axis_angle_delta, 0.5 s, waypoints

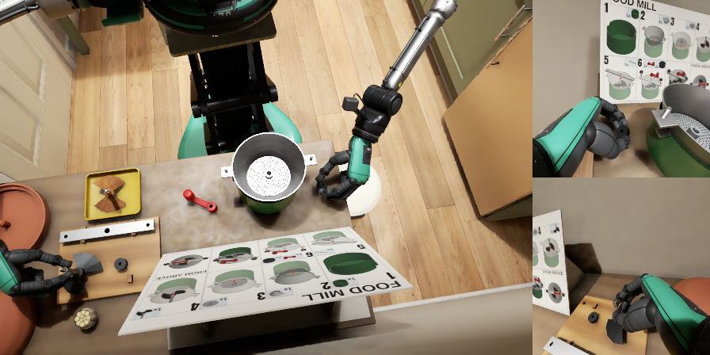R 566 -416 83, 6 73 -68, 100 -7 1, 6, tips 15 35 125, 24 57 126, 6 56 126, -10 40 66, -22 39 59. L 497 142 32, 3 -70 -72, -100 -4 -1, 17, tips 15 -32 124, 23 -63 125, 5 -64 124, -10 -43 56, -22 -42 51. Base. Camera 736 -51 800, -35 9 -93, 24 97 0

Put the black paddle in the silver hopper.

right position: 0.0 0.0 2.0; rotation: -0.81 0.44 -0.39 0.6; gripper: 0.0; thumb: 0.1 0.9 -0.3; index: 0.0 -0.3 0.0; middle: 0.0 -0.4 -0.2; ring: 0.0 0.0 -0.2; little: 0.1 0.0 -0.2
left position: 0.0 0.0 0.1; rotation: 0.85 -0.29 -0.44 0.4; gripper: 0.1; thumb: 0.0 -1.7 -0.6; index: 0.0 0.5 -0.1; middle: 0.0 1.1 -0.4; ring: 0.0 0.0 0.0; little: 0.1 0.1 0.1
base: 0.0 0.0 0.0
